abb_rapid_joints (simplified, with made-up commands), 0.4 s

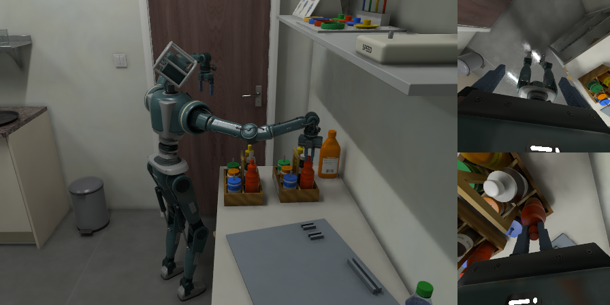R joints 69 67 -29 39 51 -108 -71, 394 -704 217, 0 -1 -100, 53 -85 1, 18. L joints 135 36 -96 109 131 -98 74, 333 115 406, 0 0 -100, 0 -100 0, 110. Torso joints 491. Base. Camera -893 -1765 982, 54 73 -41, 80 -60 -1
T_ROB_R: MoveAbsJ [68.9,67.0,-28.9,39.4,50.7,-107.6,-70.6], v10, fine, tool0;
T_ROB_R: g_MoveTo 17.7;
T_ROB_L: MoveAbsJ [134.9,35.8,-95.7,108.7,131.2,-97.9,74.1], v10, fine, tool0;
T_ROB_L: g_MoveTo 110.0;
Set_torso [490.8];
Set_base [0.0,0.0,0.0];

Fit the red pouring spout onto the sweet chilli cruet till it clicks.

T_ROB_R: MoveAbsJ [69.1,66.8,-29.0,39.1,50.5,-107.4,-70.7], v10, fine, tool0;
T_ROB_R: g_MoveTo 30.7;
Set_base [0.1,-0.1,0.0];
